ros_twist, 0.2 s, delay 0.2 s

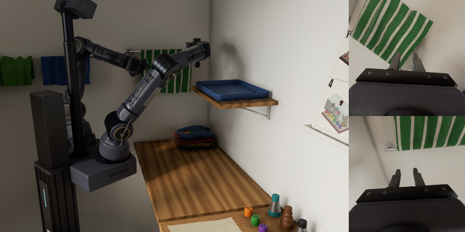R 637 -137 620, 58 81 5, -82 58 0, 34. L 417 34 490, 78 57 -25, -61 63 -48, 34. Base. Camera -755 -1337 729, 69 67 -27, 69 -72 -1

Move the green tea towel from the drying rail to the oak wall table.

right_twist: {linear: {x: 0.033, y: 0.023, z: -0.025}, angular: {x: 0.00, y: 0.00, z: 0.00}}
right_gripper: {position: 0.034}
left_twist: {linear: {x: 0.026, y: -0.005, z: 0.073}, angular: {x: 0.43, y: -0.01, z: 0.19}}
left_gripper: {position: 0.034}
cmd_vel: {linear: {x: 0.000, y: 0.000}, angular: {z: 0.00}}
